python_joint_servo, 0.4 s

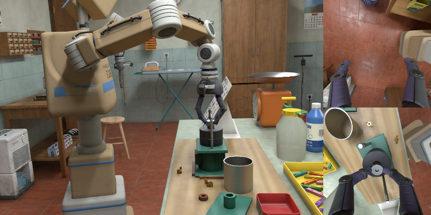R joints 114 30 -119 86 -74 20 3, 446 -287 199, 0 0 -100, -78 62 -1, 21, tips 0 -19 145, 0 19 146. L joints -40 138 -81 79 49 42 -134, 166 714 231, 0 0 -100, 0 -100 0, 126, tips 0 75 146, 0 -74 147. Torso joints 539. Base. Camera 117 -1365 470, 14 97 -19, 99 -15 -5
right.servo_j([1.982, 0.515, -2.080, 1.507, -1.286, 0.355, 0.055])
right.gripper.move(0.021)
right.move_thumb(0.000, -0.019, 0.145)
right.move_index(0.000, 0.019, 0.146)
left.servo_j([-0.699, 2.403, -1.409, 1.372, 0.861, 0.731, -2.336])
left.gripper.move(0.126)
left.move_thumb(0.000, 0.075, 0.146)
left.move_index(0.000, -0.074, 0.147)
torso.move(0.539)
base.move(0.000, 0.000, 0.000)

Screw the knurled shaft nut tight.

right.servo_j([1.977, 0.514, -2.071, 1.497, -1.299, 0.357, 0.848])
right.gripper.move(0.024)
right.move_thumb(0.000, -0.022, 0.145)
right.move_index(0.000, 0.021, 0.146)
left.servo_j([-0.698, 2.403, -1.410, 1.372, 0.861, 0.732, -2.336])
